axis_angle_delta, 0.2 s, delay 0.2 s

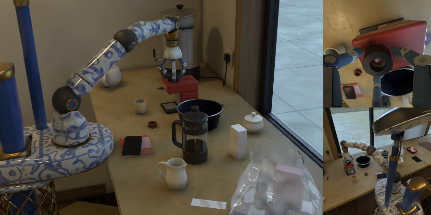R 576 325 175, 1 0 -100, 74 -67 1, 68, tips 0 -42 147, 37 21 146, -36 21 146. Base. Camera 75 -1604 877, 20 89 -40, 97 -23 -4

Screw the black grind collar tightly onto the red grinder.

position: 0.0 -0.1 0.0; rotation: -0.01 0.00 1.00 50.8; gripper: 6.8; thumb: 0.0 0.0 0.0; index: 0.1 0.0 0.0; middle: -0.1 0.0 0.0
base: 0.0 0.0 0.0
